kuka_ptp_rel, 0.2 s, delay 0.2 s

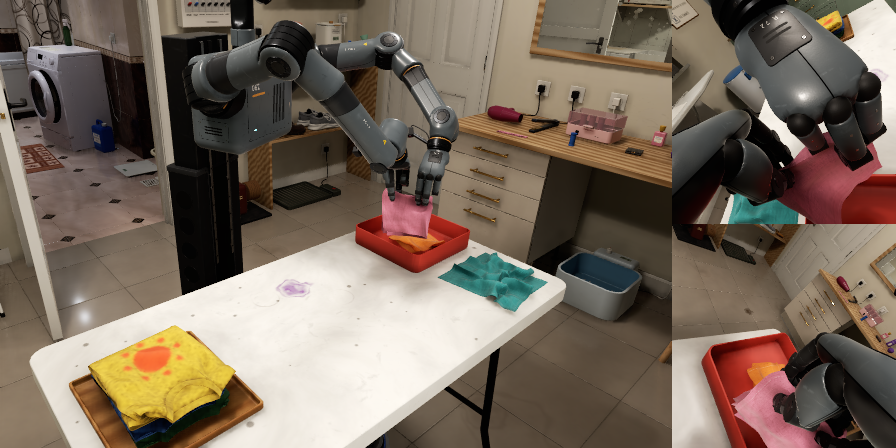R joints 112 41 -131 100 2 23 80, 490 54 205, 9 1 -100, -15 99 -1, 0, tips 18 42 121, 25 59 124, 6 59 124, -14 43 56. L joints 95 56 -117 84 -21 38 102, 570 70 207, -4 -1 -100, -16 99 -1, 0, tips 16 -42 122, 25 -58 125, 6 -57 124, -14 -43 56. Torso joints 670. Base. Camera 886 -1197 735, -37 82 -43, 90 43 4

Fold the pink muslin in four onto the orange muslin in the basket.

R: PTP_REL {A1 0.01, A2 -0.01, A3 -0.03, A4 -0.05, A5 -0.01, A6 0.05, A7 0.01}
R: GRIP(0.0)
L: PTP_REL {A1 0.02, A2 -0.02, A3 0.05, A4 -0.15, A5 0.06, A6 0.15, A7 -0.03}
SET_base({forward 0.0, left 0.0, turn_left -0.06})
